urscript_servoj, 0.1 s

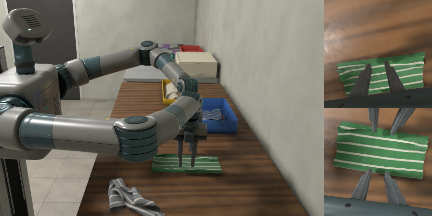R joints 96 20 -95 89 -83 81 -21, 638 -21 48, 1 11 -99, 100 1 1, 36. L joints 105 29 -110 95 -73 68 151, 635 104 43, 0 -17 -99, 100 1 -1, 36. Torso joints 569. Base. Camera 567 -1032 676, -3 93 -37, 100 4 2
servoj([1.6677, 0.3411, -1.6518, 1.5607, -1.4529, 1.4204, -0.3749]) # right
rq_move(184) # right
servoj([1.8337, 0.5136, -1.9264, 1.6614, -1.2703, 1.1807, 2.6368]) # left
rq_move(183) # left
set_torso([0.569])
set_base([0.000, 0.000, 0.0000])

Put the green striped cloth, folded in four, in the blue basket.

servoj([1.6650, 0.3421, -1.6505, 1.5607, -1.4486, 1.4215, -0.3766]) # right
servoj([1.8326, 0.5123, -1.9277, 1.6612, -1.2749, 1.1759, 2.6458]) # left
set_base([0.000, 0.000, -0.0004])
